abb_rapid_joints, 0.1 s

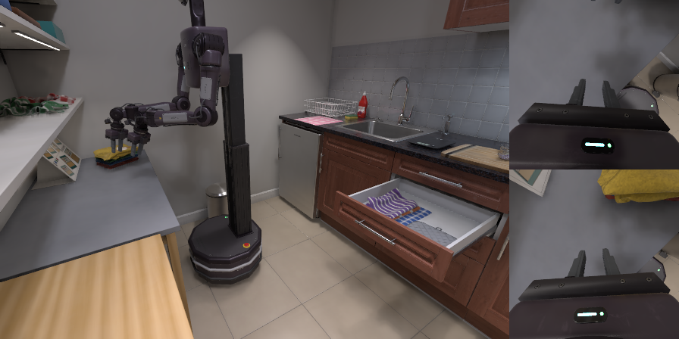R joints 11 -2 -13 79 25 -77 39, 550 -172 929, 22 -5 -97, -76 -64 -14, 32. L joints 8 5 -42 88 -11 -69 3, 456 -48 931, 32 -18 -93, -76 -64 -14, 32. Torso joints 939. Base. Camera 450 1373 1356, -41 -82 -39, -89 46 -2
T_ROB_R: MoveAbsJ [11.4,-2.0,-12.9,79.0,24.5,-77.3,39.0], vmax, fine, tool0;
T_ROB_R: g_MoveTo 31.6;
T_ROB_L: MoveAbsJ [7.7,5.2,-42.5,88.3,-10.6,-68.7,2.7], vmax, fine, tool0;
T_ROB_L: g_MoveTo 31.6;
Set_torso [939.2];
Set_base [0.0,0.0,0.0];

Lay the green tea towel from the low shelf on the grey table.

T_ROB_R: MoveAbsJ [10.4,-1.2,-13.7,81.5,23.6,-77.4,37.5], vmax, fine, tool0;
T_ROB_L: MoveAbsJ [6.4,6.3,-39.8,90.5,-11.2,-68.9,2.9], vmax, fine, tool0;
Set_base [0.1,0.0,0.0];
